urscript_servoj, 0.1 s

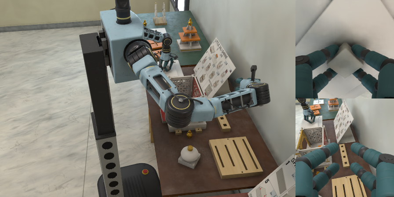R joints 29 78 -29 90 141 -67 13, 503 -310 463, 31 84 -44, 94 -34 0, 18, tips 19 -17 131, 19 17 131, -19 17 131, -19 -17 131. L joints 10 58 -32 80 60 -67 43, 400 451 108, 1 1 -100, -82 -58 -1, 17, tips 19 17 129, 19 -16 130, -19 -16 130, -19 17 130. Torso joints 903. Base. Camera -150 -1196 1198, 19 76 -62, 96 -26 -3
servoj([0.5063, 1.3560, -0.4984, 1.5701, 2.4541, -1.1739, 0.2244]) # right
rq_move(215) # right
set_thumb([0.019, -0.017, 0.131]) # right
set_index([0.019, 0.017, 0.131]) # right
set_middle([-0.019, 0.017, 0.131]) # right
set_ring([-0.019, -0.017, 0.131]) # right
servoj([0.1680, 1.0143, -0.5547, 1.3926, 1.0396, -1.1651, 0.7528]) # left
rq_move(216) # left
set_thumb([0.019, 0.017, 0.129]) # left
set_index([0.019, -0.016, 0.130]) # left
set_middle([-0.019, -0.016, 0.130]) # left
set_ring([-0.019, 0.017, 0.130]) # left
set_torso([0.903])
set_base([0.000, 0.000, 0.0000])

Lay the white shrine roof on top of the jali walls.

servoj([0.5037, 1.3585, -0.4979, 1.5714, 2.4562, -1.1721, 0.2224]) # right
servoj([0.1378, 1.1544, -0.4950, 1.6683, 1.1080, -1.2947, 0.9100]) # left
rq_move(249) # left
set_thumb([0.018, -0.001, 0.121]) # left
set_index([0.019, 0.012, 0.113]) # left
set_middle([-0.019, 0.011, 0.115]) # left
set_ring([-0.019, -0.012, 0.114]) # left
set_base([0.000, 0.000, -0.0003])
